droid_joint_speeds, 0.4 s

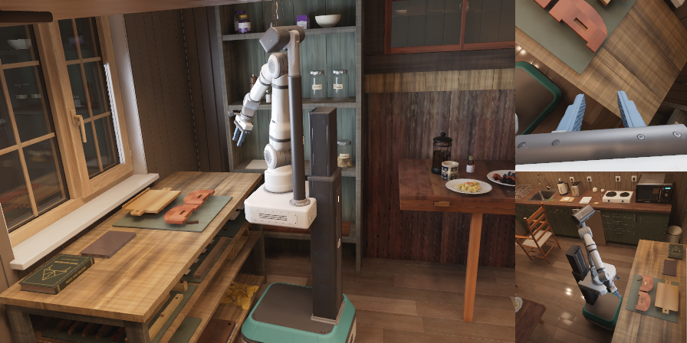R joints 42 -15 140 -152 -38 67, 346 -173 308, 43 0 -90, 71 -62 34, 46. Torso joints 487. Base. Camera -610 1776 839, 38 -87 -31, -92 -38 -7

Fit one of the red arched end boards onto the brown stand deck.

[0.00, 0.00, 0.00, 0.00, 0.00, 0.01, 0.59, 0.000, 0.016, 0.003, 0.175]
